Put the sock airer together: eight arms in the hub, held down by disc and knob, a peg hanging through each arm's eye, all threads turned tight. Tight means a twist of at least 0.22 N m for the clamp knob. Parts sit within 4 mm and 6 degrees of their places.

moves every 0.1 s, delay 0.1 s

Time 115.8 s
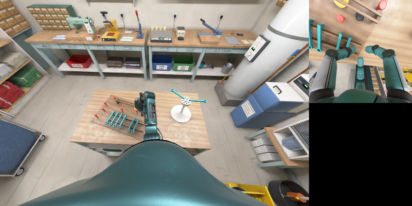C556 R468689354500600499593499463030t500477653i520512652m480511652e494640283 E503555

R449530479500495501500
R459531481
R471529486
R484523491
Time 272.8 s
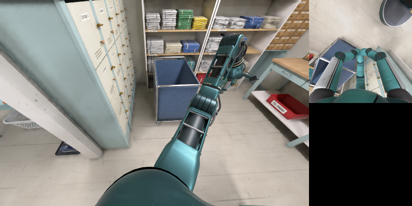C547 R589592360500600500401501485000t500492653i507504653m493504653e543575315 E492546

B531499452
R501503504 B538498441
R501502502 B544497433
R502500499500501500500 B549497427
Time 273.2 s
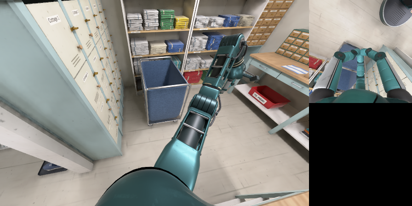C547 R590592359501600500401501485000t500492652i507504653m493504653e544575313 E492546

B550497427
B549497426
B547497428
B543497436
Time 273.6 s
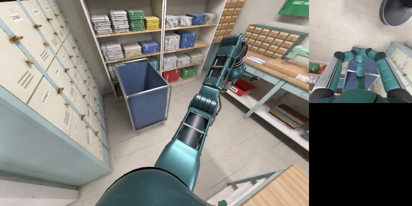C547 R590592359501600500401501486000t500492652i507504653m493504653e542575311 E492546

B536498446
B528498457
R499499498 B520499471
B511499485
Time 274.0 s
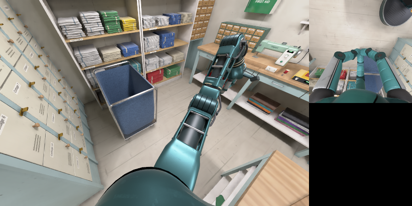C547 R590592359500600500401500486000t500492652i507504653m493504653e543575312 E492546

R497499499
hold
hold
hold
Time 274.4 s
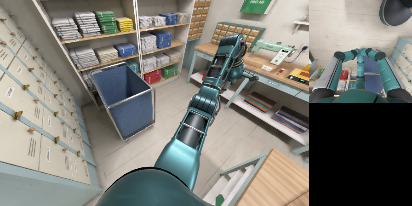C547 R589592360501600500401501486000t500492652i507504653m493504653e543575314 E492546

hold
hold
hold
hold
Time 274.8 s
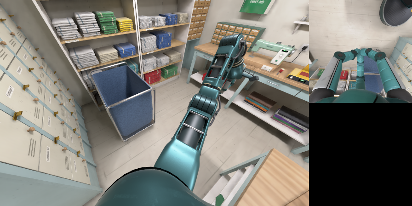C547 R589592359500600500401500486000t500492652i507504653m493504653e543575313 E492546

B500500500 E497500
Ri496498497 E482500
E455500
E422500
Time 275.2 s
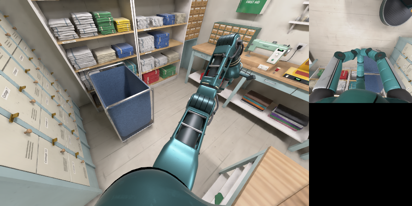C547 R584592363500600500402500482000t500492652i507504652m493504653e540575315 E490546

E391501
E367501
E351501
E348500
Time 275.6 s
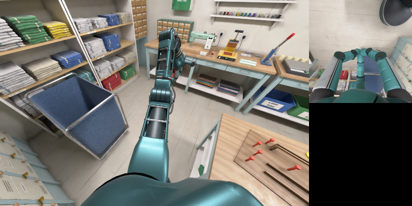C547 R516592387500600500420500440000t500492652i507504652m493504653e497575324 E463546

E356500
E376500
E405500
Ri495497498 E440500
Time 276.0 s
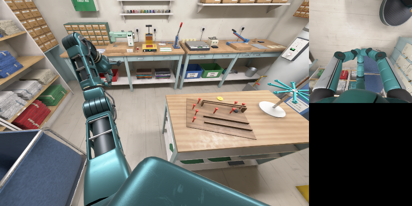C547 R423592368500600500468500405000t500492652i507504652m493504653e444575306 E429546

hold
hold
hold
hold
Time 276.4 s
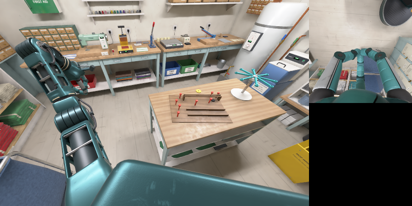C547 R403592355500600500483500402000t500492652i507504653m493504653e433575297 E420546

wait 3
B500500503
B500500507
B500500508
B501500503
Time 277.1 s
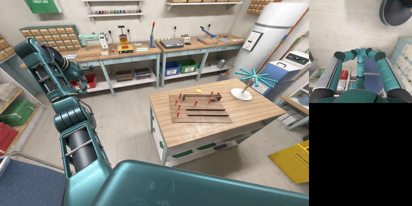C547 R403592355500600500483500401000t500492652i507504653m493504653e432575297 E420546

B505500494
B510500484
Rt500504498 B517500474
B523499466
